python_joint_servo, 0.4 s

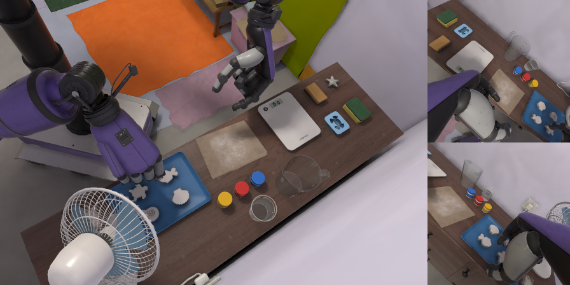R joints -6 13 -17 127 -20 -95 51, 548 -366 93, 0 0 -100, 81 -59 0, 45, tips 26 33 218, 26 132 219, 11 76 129, -18 70 115, -37 68 104. L joints 42 0 -29 67 48 -87 55, 760 -95 180, -54 -65 -53, -72 5 69, 50, tips 26 -29 218, 26 -135 219, 11 -76 130, -17 -70 116, -38 -68 104. Torso joints 676. Camera 741 -639 988, 1 41 -91, 97 21 10
right.servo_j([-0.110, 0.229, -0.292, 2.223, -0.351, -1.651, 0.884])
right.gripper.move(0.045)
right.move_thumb(0.026, 0.033, 0.218)
right.move_index(0.026, 0.132, 0.219)
right.move_middle(0.011, 0.076, 0.129)
right.move_ring(-0.018, 0.070, 0.115)
right.move_little(-0.037, 0.068, 0.104)
left.servo_j([0.726, -0.005, -0.509, 1.172, 0.841, -1.511, 0.966])
left.gripper.move(0.050)
left.move_thumb(0.026, -0.029, 0.218)
left.move_index(0.026, -0.135, 0.219)
left.move_middle(0.011, -0.076, 0.130)
left.move_ring(-0.017, -0.070, 0.116)
left.move_little(-0.038, -0.068, 0.104)
torso.move(0.676)

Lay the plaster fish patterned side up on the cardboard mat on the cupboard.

right.servo_j([0.003, 0.229, -0.323, 2.095, -0.368, -1.689, 0.998])
right.gripper.move(0.046)
right.move_thumb(0.026, 0.032, 0.218)
right.move_index(0.026, 0.132, 0.220)
right.move_middle(0.011, 0.076, 0.130)
right.move_ring(-0.018, 0.070, 0.116)
left.servo_j([0.744, -0.001, -0.481, 1.050, 1.055, -1.476, 0.999])
left.move_little(-0.037, -0.068, 0.104)
